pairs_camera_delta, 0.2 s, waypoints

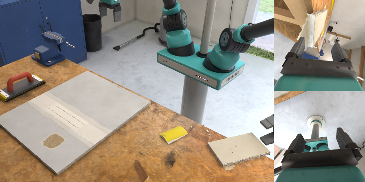R -130 -368 1321, 0 82 58, -70 -41 59, 94. L 475 153 990, -92 38 -6, -27 -75 -60, 80. Camera 736, 0 -82 -58

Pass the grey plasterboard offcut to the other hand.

R: position x=+0 y=+0 z=+0 | L: position x=+10 y=+35 z=+29 rotation rx=-3.9 ry=-9.5 rz=+10.5
